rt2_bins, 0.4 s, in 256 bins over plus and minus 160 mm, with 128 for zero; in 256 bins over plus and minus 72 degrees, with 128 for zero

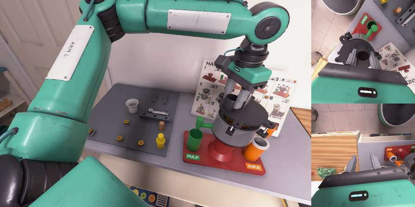R 545 -391 361, 0 0 -100, -50 87 0, 43. L 537 58 295, 4 -3 -100, 63 78 0, 40. Base. Head 36 40. Camera 124 49 565, 62 45 -64, 59 -81 0

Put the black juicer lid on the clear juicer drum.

0 128 128 128 128 128 128 156 128 128 126 128 128 128 184 128 128 128 128 128
